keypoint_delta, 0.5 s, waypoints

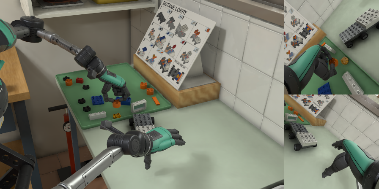R 63 609 726, 22 92 32, 68 -38 63, 96, tips 15 -12 123, 21 106 124, 4 106 125, -13 107 122, -28 104 102. L -93 623 1036, 0 100 1, -99 1 -17, 7, tips 17 -30 106, 18 -62 108, 6 -43 69, -10 -41 61, -21 -40 55. Base. Camera 674, 1 49 87, 100 -1 0

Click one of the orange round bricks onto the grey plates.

R501501500499499500499499500r500500500 L584476419503500501494500498t500499499i500502499m500500500r500500500l500500500 B500500500
